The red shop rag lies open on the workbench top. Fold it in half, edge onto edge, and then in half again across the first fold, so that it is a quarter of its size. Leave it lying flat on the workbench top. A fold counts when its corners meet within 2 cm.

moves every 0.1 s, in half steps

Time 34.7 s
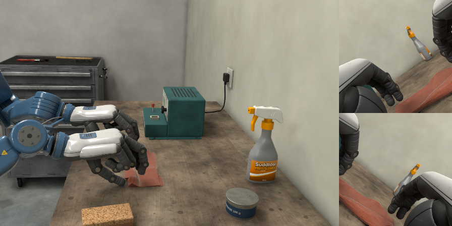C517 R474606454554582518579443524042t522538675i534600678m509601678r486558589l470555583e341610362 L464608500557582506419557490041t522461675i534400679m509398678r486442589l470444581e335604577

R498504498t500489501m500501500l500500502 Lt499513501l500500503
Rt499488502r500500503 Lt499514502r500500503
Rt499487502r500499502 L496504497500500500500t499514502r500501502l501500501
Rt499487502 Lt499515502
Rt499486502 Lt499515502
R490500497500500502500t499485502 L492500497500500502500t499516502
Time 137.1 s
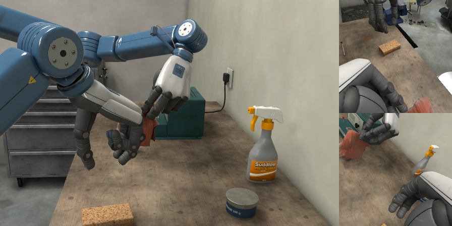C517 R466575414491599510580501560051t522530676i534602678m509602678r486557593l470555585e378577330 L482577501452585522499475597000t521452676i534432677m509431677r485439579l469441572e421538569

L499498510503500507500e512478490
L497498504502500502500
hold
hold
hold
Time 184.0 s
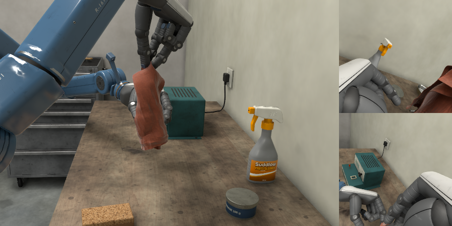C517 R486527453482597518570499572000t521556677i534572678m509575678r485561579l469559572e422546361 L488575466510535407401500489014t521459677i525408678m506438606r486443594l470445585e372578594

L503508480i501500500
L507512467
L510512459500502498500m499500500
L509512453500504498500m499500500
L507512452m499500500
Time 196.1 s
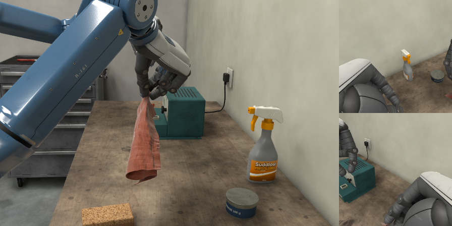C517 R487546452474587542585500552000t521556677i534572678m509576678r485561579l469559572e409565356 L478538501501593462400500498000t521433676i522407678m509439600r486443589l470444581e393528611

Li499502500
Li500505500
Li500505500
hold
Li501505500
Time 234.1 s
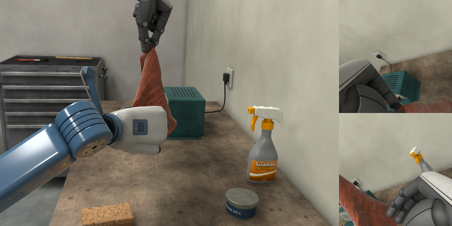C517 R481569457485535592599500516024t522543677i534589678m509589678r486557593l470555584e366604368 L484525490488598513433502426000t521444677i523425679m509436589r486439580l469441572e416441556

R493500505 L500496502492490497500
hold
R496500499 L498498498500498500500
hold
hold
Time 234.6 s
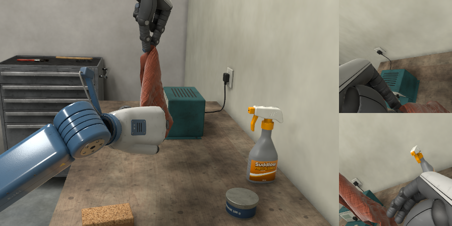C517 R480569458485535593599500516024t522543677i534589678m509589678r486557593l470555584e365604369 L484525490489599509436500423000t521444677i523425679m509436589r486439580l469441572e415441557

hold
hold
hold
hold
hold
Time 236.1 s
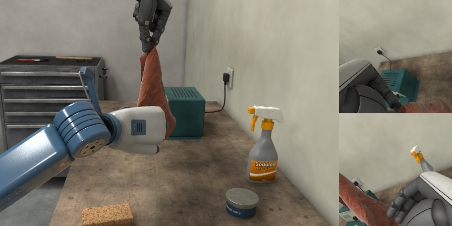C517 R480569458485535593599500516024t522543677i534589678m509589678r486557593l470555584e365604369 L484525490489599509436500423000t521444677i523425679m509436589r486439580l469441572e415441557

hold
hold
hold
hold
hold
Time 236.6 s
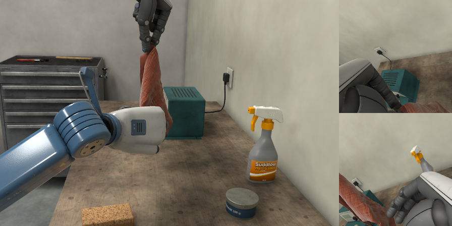C517 R480569458485535593599500516024t522543677i534589678m509589678r486557593l470555584e365604369 L484525490489599509436500423000t521444677i523425679m509436589r486439580l469441572e415441557

L496496497500496502500
L496496499503494505500
L494496501507490511500
L491496505510486518500e510496455
L491496507511482522500e509488439
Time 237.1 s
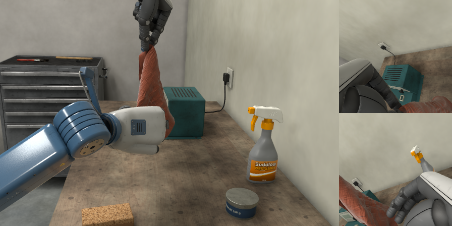C517 R480569458485535593599500516024t522543677i534589678m509589678r486557593l470555584e365604369 L483524491481597511442498419000t521444677i523425679m509436589r486439580l469441572e416440553

L491494507515480522500e513498435
L491494507515480524500e523516439
L491494509515480524500
L490496511515480524500e524524445
L491498509513482522500e514508433
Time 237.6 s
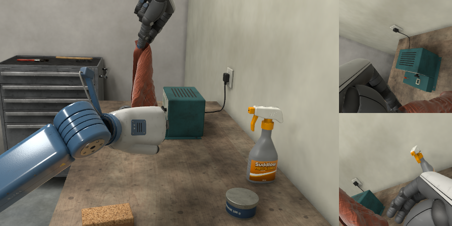C517 R480569458485535593599500516024t522543677i534589678m509589678r486557593l470555584e365604369 L480523494458589517458498409000t521444677i523425679m509436589r486439580l469441572e420441540

L491498505512486518500e504494430
L492494503510488514500e499492435
L494494501507492509500e501498450
L498496502503496505500
L498498502e505508480
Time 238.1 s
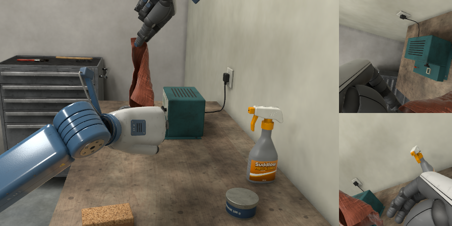C517 R480569458485534593599500516024t522543677i534589678m509589678r486557593l470555584e365604369 L479522496446582518468500405000t521444677i523425679m509436589r486439580l469441572e419438528

hold
hold
hold
hold
hold
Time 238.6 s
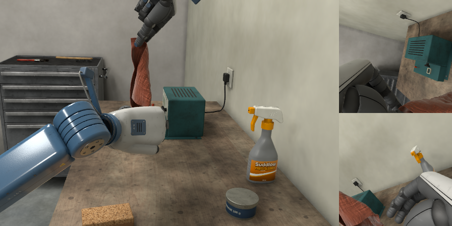C517 R480569458485535593599500516024t522543677i534589678m509589678r486557593l470555584e365604369 L478522496446582518468500405000t521444677i523425679m509436589r486439580l469441572e418437528

hold
hold
hold
hold
hold
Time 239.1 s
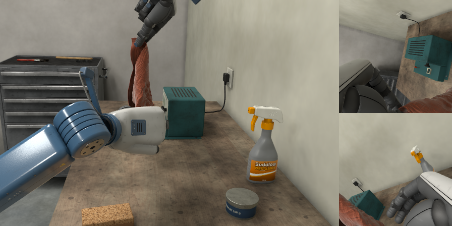C517 R480569458485535593599500516024t522543677i534589678m509589678r486557593l470555584e365604369 L479522496446582518467500405000t521444677i523425679m509436589r486439580l469441572e418437528

hold
hold
hold
hold
hold
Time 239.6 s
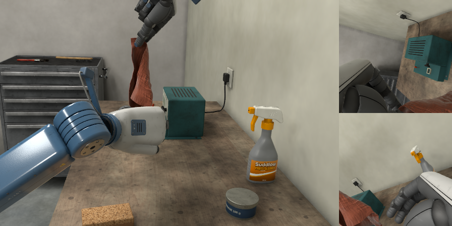C517 R480569458485535593599500516024t522543677i534589678m509589678r486557593l470555584e365604369 L479522496446582518467500405000t521444677i523425679m509436589r486439580l469441572e418437528

hold
hold
hold
hold
hold
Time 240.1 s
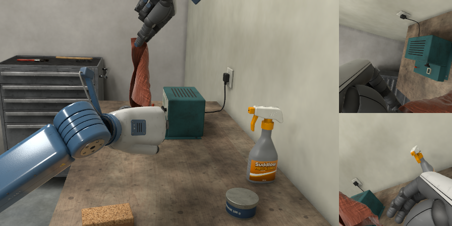C517 R480569458485535593599500516024t522543677i534589678m509589678r486557593l470555584e365604369 L479522496446582518467500405000t521444677i523425679m509436589r486439580l469441572e418437528

hold
hold
hold
hold
hold
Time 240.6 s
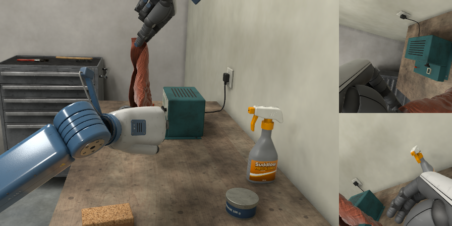C517 R480569458485535593599500516024t522543677i534589678m509589678r486557593l470555584e365604369 L479522496446582518467500405000t521444677i523425679m509436589r486439580l469441572e418437528

hold
hold
hold
hold
hold
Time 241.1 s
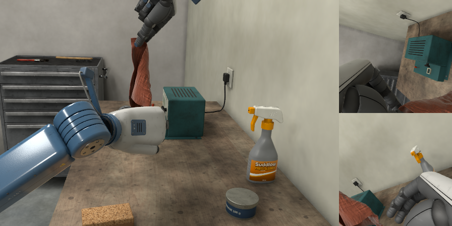C517 R480569458485535593599500516024t522543677i534589678m509589678r486557593l470555584e365604369 L479522496446582518467500405000t521444677i523425679m509436589r486439580l469441572e418437528

hold
hold
hold
hold
hold
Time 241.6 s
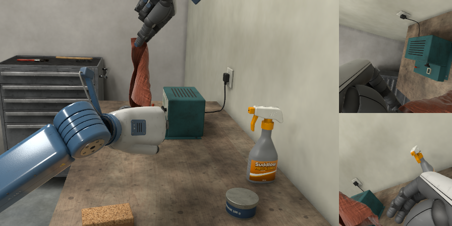C517 R480569458485535593599500516024t522543677i534589678m509589678r486557593l470555584e365604369 L479522496446582518467500405000t521444677i523425679m509436589r486439580l469441572e418437528

hold
hold
hold
hold
hold
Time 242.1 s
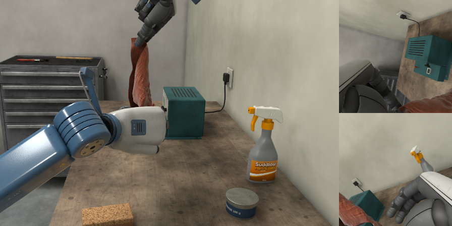C517 R480569458485535593599500516024t522543677i534589678m509589678r486557593l470555584e365604369 L479522496446582518467500405000t521444677i523425679m509436589r486439580l469441572e418437528

hold
hold
hold
hold
hold
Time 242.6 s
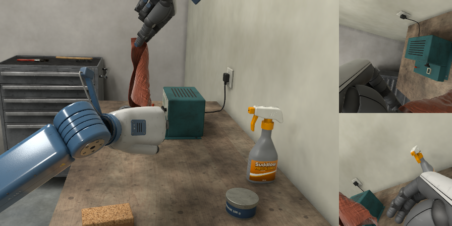C517 R480569458485535593599500516024t522543677i534589678m509589678r486557593l470555584e365604369 L479522496446582518467500405000t521444677i523425679m509436589r486439580l469441572e418437528

hold
hold
hold
hold
hold
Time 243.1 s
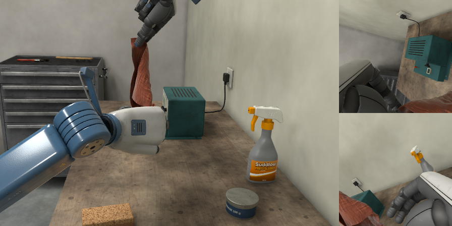C517 R480569458485535593599500516024t522543677i534589678m509589678r486557593l470555584e365604369 L479522496446582518467500405000t521444677i523425679m509436589r486439580l469441572e418437528

hold
hold
hold
hold
hold
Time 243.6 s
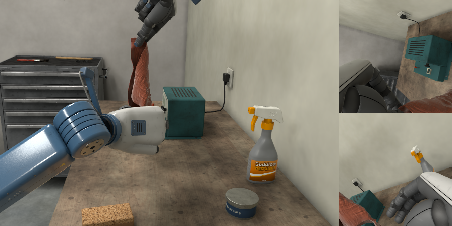C517 R480569458485535593599500516024t522543677i534589678m509589678r486557593l470555584e365604369 L479522496446582518467500405000t521444677i523425679m509436589r486439580l469441572e418437528

hold
hold
R496498499500502500500
R485500506502506498500
R471502516504512499500
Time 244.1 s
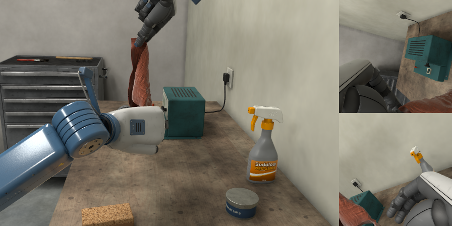C517 R479569458487534593599500514024t522543677i534589678m509589678r486557593l470555584e364605369 L479522496446582518467500405000t521444677i523425679m509436589r486439580l469441572e418437528

R459504533508518499500
R452506542510522499500e433528533
R454508550510524499500e433522517
R460506553510526499500e444514510
R469506562510524499500e456514522
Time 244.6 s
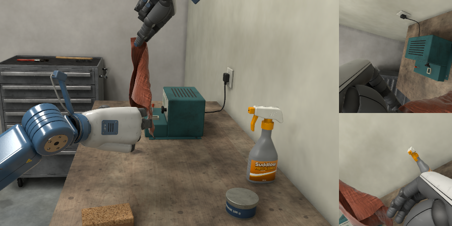C517 R470570469506527596600499494024t522543677i534589678m509589678r486557593l470555584e346612375 L478522496446582518468500405000t521444677i523425679m509436589r486439580l469441572e418437528

R476506569510522499500e468514538
R488504571508516499500e491508535
R497502566506510499500e515500522
R505502553504506501500e529496508
R506502539502504500500e532494501
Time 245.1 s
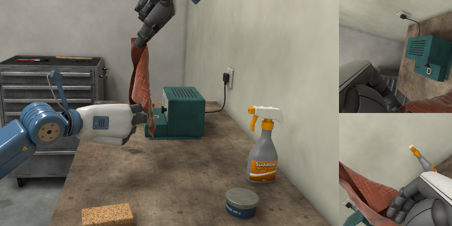C517 R469571487518521596598500481024t522543677i534589678m509589678r486557593l470555584e343614381 L478522496446582518467500405000t521444677i523425679m509436589r486439580l469441572e418437527

R505498525e531492496
R502498514e523494493
Re517496496
hold
R498498498
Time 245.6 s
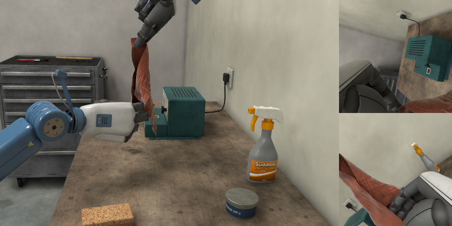C517 R470571491519521596598500481024t522543677i534589678m509589678r486557593l470555584e346613381 L479522496446582518467500405000t521444677i523425679m509436589r486439580l469441572e418437527

hold
hold
hold
hold
hold
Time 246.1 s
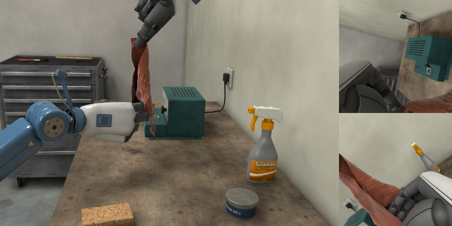C517 R470572491519521596598500481024t522543677i534589678m509589678r486557593l470555584e347613381 L479522496446582518468500405000t521444677i523425679m509436589r486439580l469441572e418437527

hold
hold
hold
hold
hold
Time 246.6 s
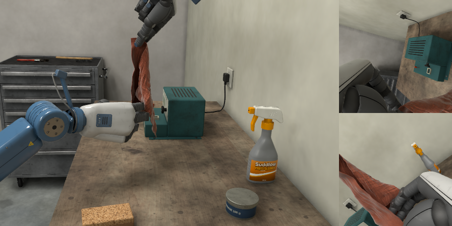C517 R470571491519521596598500481024t522543677i534589678m509589678r486557593l470555584e347613381 L479522496446582518468500405000t521444677i523425679m509436589r486439580l469441572e418437527

hold
hold
hold
hold
hold
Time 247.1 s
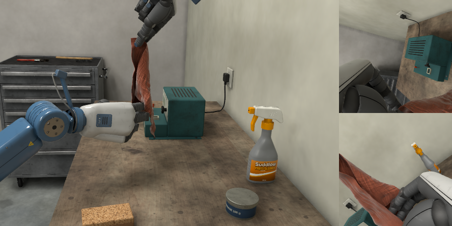C517 R470571491519521596598500481024t522543677i534589678m509589678r486557593l470555584e347613381 L479522496446582518467500405000t521444677i523425679m509436589r486439580l469441572e418437527

hold
hold
hold
hold
hold
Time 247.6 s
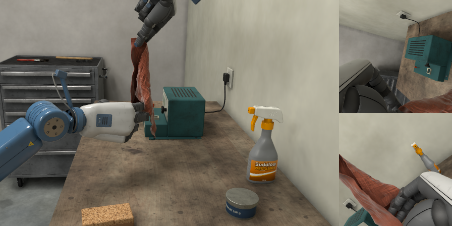C517 R470571491519521596598500481024t522543677i534589678m509589678r486557593l470555584e347613381 L479522496446582518467500405000t521444677i523425679m509436589r486439580l469441572e418437527

hold
hold
hold
hold
hold
hold
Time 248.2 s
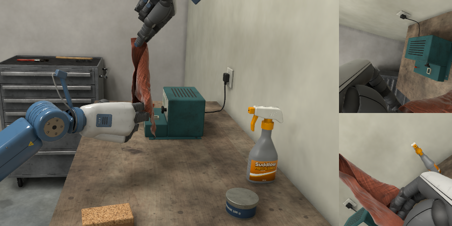C517 R470571491519521596598500481024t522543677i534589678m509589678r486557593l470555584e347613381 L479522496446582518467500405000t521444677i523425679m509436589r486439580l469441572e418437527

hold
hold
hold
hold
hold
R503496494t500503500i500499500m500498500e516494488
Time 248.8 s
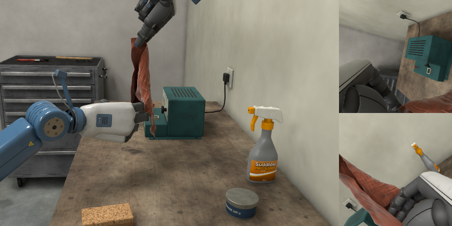C517 R470571491519521596598500481024t522543677i534589678m509589678r486557593l470555584e347613381 L479522496446582518467500405000t521444677i523425679m509436589r486439580l469441572e418437527

R505496493t500506500i500496500m500495500e525490477
R505496493m500495500e523492481
Rt500505500i500496500m500495500e513496492
Rt500505500i500496500m500495500
Rt499505500i500496500m500495500
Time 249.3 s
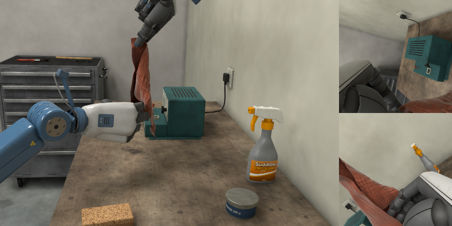C517 R471571490519521596598500481009t522552677i534583678m509581678r486557593l470555584e349612378 L479522496446582518467500405000t521444677i523425679m509436589r486439580l469441572e418437527

Rt499505500i500496500m500495500
Rt500505500i500496500m500495500
Rt500505500i500496500m500495500
Rt500505500i500495500m500495500
Rt500505500i500495500m500494500
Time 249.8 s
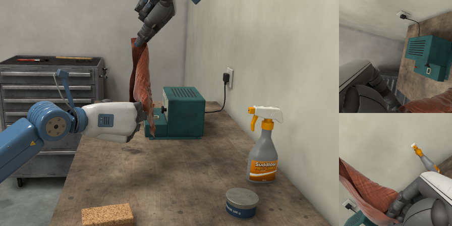C517 R471571490519521596598500481000t521557678i534576678m509575679r486557593l470555584e349612378 L479522496446582518467500405000t521444677i523425679m509436589r486439580l469441572e418437527

Rt500507499i500495500m500494499
Rt500504499i500495500m500497499
Rt500507498i499497500m500495498
Rt501513496i498496498m499492496r500500499l501500499
Rt501519494i497494497m499490495r500500496l501501496
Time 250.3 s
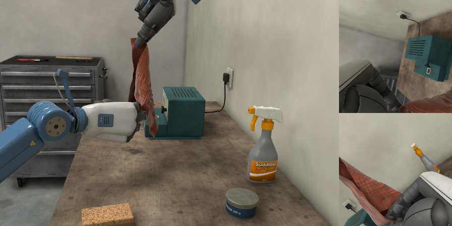C517 R471571490519521596598500481000t521557678i534574679m509574680r486557593l470556584e349612378 L479522496446582518467500405000t521444677i523425679m509436589r486439580l469441572e418437527

Rt502522492i498492496m498488494
Rt502522493r500500496l501501496
Rr500500496l501501497
Rr500500496l501501497
Rr499501496l500501497
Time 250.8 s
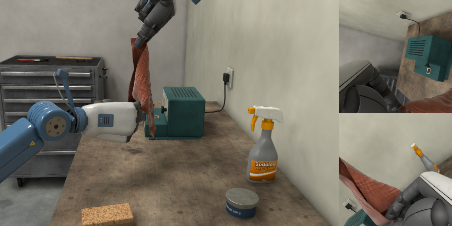C517 R471571490519521596598500481000t521558678i535574678m508574680r486557586l470557578e349612378 L479522496446582518467500405000t521444677i523425679m509436589r486439580l469441572e418437527

Rr499501496l500500497
Rr500501496l500501497
Rr500501496l500501497
Rl500501497
Rr499502498l500501498
hold
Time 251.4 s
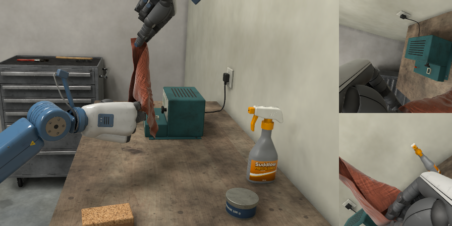C517 R471571490519521596598500481000t521558678i535574678m508574680r486559580l469559573e349612378 L479522496446582518467500405000t521444677i523425679m509436589r486439580l469441572e418437527

Rr499502499
Rr500502499
R497498495 L496498497498502498500
R497496492498498500500 L494500499497506493500
R498494486496496501500 L492500501494510487500
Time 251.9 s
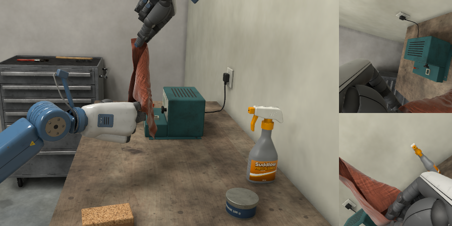C517 R471571489519522596598500481000t521558678i535574678m508574680r486561579l469560572e349611377 L479522496448584518466499406000t521444677i523425679m509436589r486439580l469441572e418436529

R497490481494496501500 L490502503491516480500
R497490475492494501500 L489502505488520474500
R498490471492492501500 L489504506486522472500
R498486469492492501500 L489504507486522472500e483496576
R500486470490492503500 L489506505486522472500e486508583
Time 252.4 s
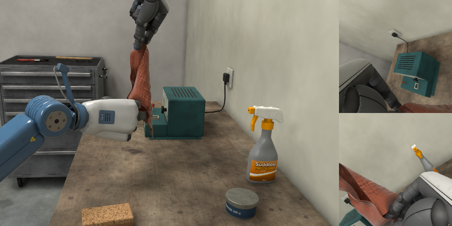C517 R471569483513528595599500486000t521558678i535574678m508574680r486561579l469560572e355607367 L478524498471594517449499414000t521444677i523425679m509436589r486439580l469441572e411429544

R502486470488490502500 L491510507484522473500e482504580
R502484470488490502500 L491508509482522473500
R503480466486490500500 L491506509481522475500
R505480466484490500500 L491506509479522475500
R511478463484490502500e560448448 L492508511479522477500
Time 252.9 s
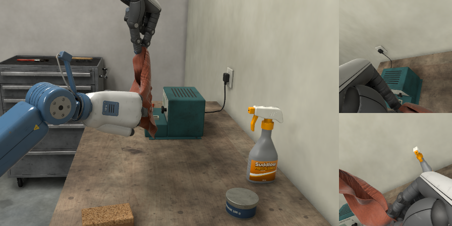C517 R471566477506538592600500493000t521558678i535574678m508574680r486561579l469560572e366598353 L478527499493600507434501425000t521444677i523425679m509436589r486439580l469441572e403428565

R515478464482490501500 L492510513477524477500
R519474464480490501500 L494510513477524478500
R519472466478490499500 L494510513475522480500
R520470471476490499500 L494512513472522482500
R520470473474490498500 L494514515472522482500e462558596
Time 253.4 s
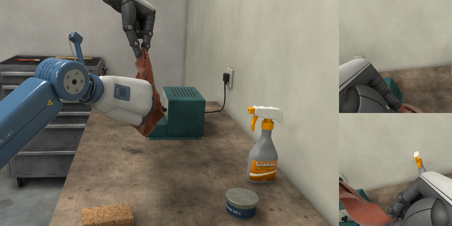C517 R476561467498556583600500502000t521558678i535574678m508574680r486561579l469560572e380584343 L477530502513598483419501441000t521444677i523425679m509436589r486439580l469441572e393436590

R520466477472488498500 L496514516472522484500e460564593
R519464479470490498500 L496514514470522486500e458574593
R523460481468490497500 L498516514467522487500e460596595
R524458485468490495500 L498520516467522487500e460618595
R524454487468490495500 L500522516467522487500e458614583
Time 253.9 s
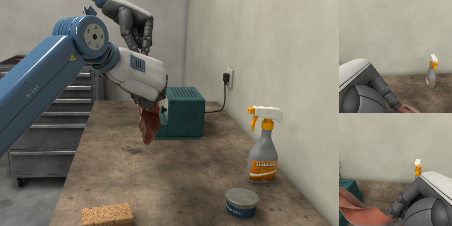C517 R482553461493576565599499511000t521558678i535574678m508574680r486561579l469560572e398568341 L477534503519587455409499459000t520443677i523425679m509436589r486439580l469441572e382456614

R524452489466490495500 L502522516467520487500
R524450489468492495500 L502522514469520490500
R521454491472492496500 L502520512473518490500
R519462493477494495500 L501518510477514493500
R515470496482494495500 L501514508481510493500
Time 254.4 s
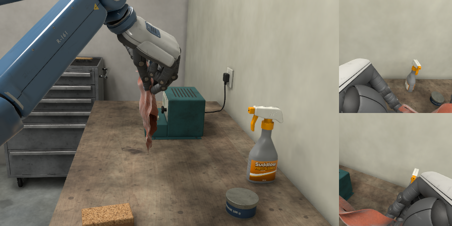C517 R488543459492590543598500519000t521558678i535574678m508574679r486561579l469560572e413550345 L477539506516572433403499476000t520443677i523425679m509436589r486439580l469441572e371475627

R508478497488498498500 L501508504487506494500
R505486497494498499500 L500506502492504497500
hold
hold
hold
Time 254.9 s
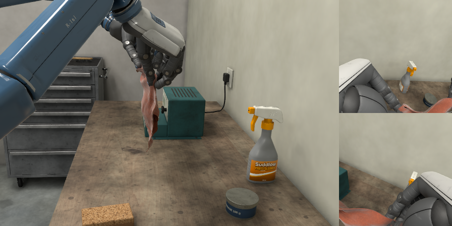C517 R490540458492593537598500521000t521558678i535574678m508574679r486561579l469560572e416546347 L478540506515567428402500480000t520443677i523425679m509436589r486439580l469441572e369479629

hold
L498498500
hold
hold
hold
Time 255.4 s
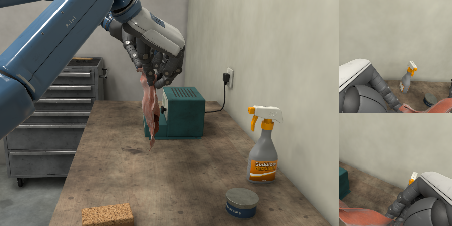C517 R490540458492592537598500521000t521558678i535574678m508574679r486561579l469560572e416546347 L478540506515567428402500479000t520443677i523425679m509436589r486439580l469441572e368479629

R498498498
hold
hold
hold
hold
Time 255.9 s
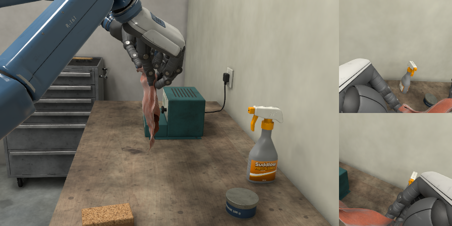C517 R490540458492592537598500521000t521558678i535574678m508574679r486561579l469560572e416546347 L478540506515567428402500479000t520443677i523425679m509436589r486439580l469441572e368479629

hold
L498498498499500506500
L500498498496500512500
R498498498 L504498499495500520500
R500498498 L506500499496500530500
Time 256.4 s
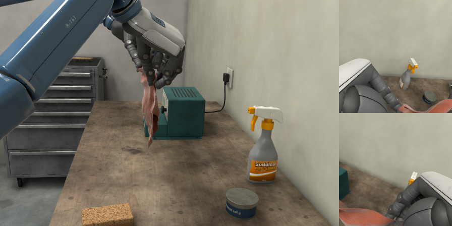C517 R490540458492592537598500521000t521558678i535574678m508574679r486561579l469560572e416546347 L478541507510567426403491479000t520443677i523425679m509436589r486439580l469441572e370476628

R502498498 L510498499495500534500e532470476
R502498498 L508498499493500537500e533500482
L506500501492500539500e536518485
R500496500 L508500501492502543500
R502496498 L508502499491502547500
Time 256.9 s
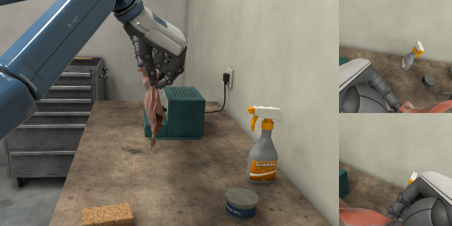C517 R491540458492592537598500521000t521558678i535574678m508574679r486561579l469560572e416546348 L480541507488561422411458481000t520443677i523425679m509436589r486439580l469441572e376474624

R503498496 L508502497489502549500
R503498496 L508502499489500549500
R502498498 L508504501489500549500
R502496498 L506504501491502551500e563514456
R502498498 L506506501491502551500
